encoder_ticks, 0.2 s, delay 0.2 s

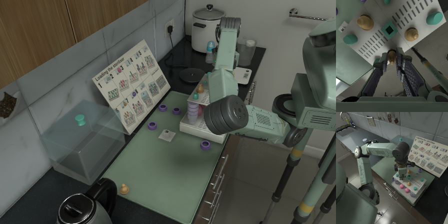R joints -48 119 49 121 43 104 -38, 474 -133 1094, 0 0 -100, -79 -61 0, 18. Torso joints 615. Base. Camera 461 786 1701, 20 -75 -64, -97 -24 -2
1500,3397,2607,3424,2539,3233,1620,18,615,0,0,2048

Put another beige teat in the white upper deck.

1497,3382,2629,3457,2558,3208,1615,15,615,0,0,2048
